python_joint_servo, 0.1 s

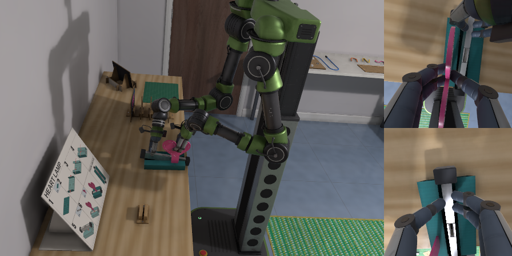R joints -26 2 97 34 -76 111, 465 27 69, 13 0 -99, 2 -100 0, 9, tips 0 -13 144, 12 14 146, -12 14 146. L joints -20 -27 131 33 -71 104, 352 74 133, 34 -3 -94, 4 -100 4, 0, tips 0 9 144, 12 -6 146, -12 -6 146. Torso joints 705. Base. Camera 446 1439 1098, -10 -85 -53, -99 5 10
right.servo_j([-0.460, 0.040, 1.689, 0.587, -1.322, 1.937])
right.gripper.move(0.009)
right.move_thumb(0.000, -0.013, 0.144)
right.move_index(0.012, 0.014, 0.146)
right.move_middle(-0.012, 0.014, 0.146)
left.servo_j([-0.352, -0.473, 2.282, 0.583, -1.242, 1.814])
left.gripper.move(0.000)
left.move_thumb(0.000, 0.009, 0.144)
left.move_index(0.012, -0.006, 0.146)
left.move_middle(-0.012, -0.006, 0.146)
torso.move(0.705)
base.move(0.000, 0.000, 0.000)

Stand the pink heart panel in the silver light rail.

right.servo_j([-0.449, 0.074, 1.635, 0.603, -1.345, 1.949])
right.gripper.move(0.000)
right.move_thumb(0.000, 0.011, 0.131)
right.move_index(0.012, -0.008, 0.135)
right.move_middle(-0.012, -0.006, 0.136)
left.servo_j([-0.352, -0.472, 2.281, 0.583, -1.242, 1.814])
left.gripper.move(0.001)
left.move_thumb(0.000, -0.013, 0.132)
left.move_index(0.012, 0.017, 0.133)
left.move_middle(-0.012, 0.017, 0.132)
